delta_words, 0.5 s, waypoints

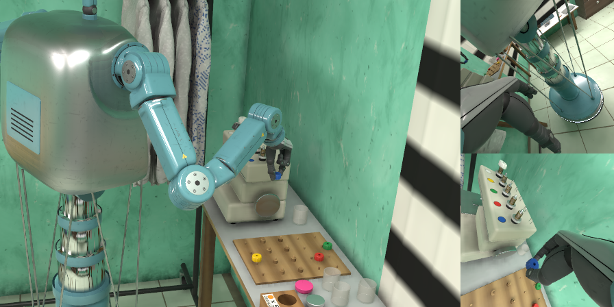R 180 778 1685, 0 100 0, 63 0 78, 10, tips 15 30 124, 15 64 125, 7 45 62. L -458 923 1982, -7 100 6, -62 -9 78, 96, tips 15 12 123, 21 -106 124, 4 -106 125. Base. Camera 1752, 3 40 92, 100 -6 0

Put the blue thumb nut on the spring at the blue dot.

R left 18 up 71 away 76 tipaway 0 close 10t501509498i501492497m500500500 L right 0 B500500500
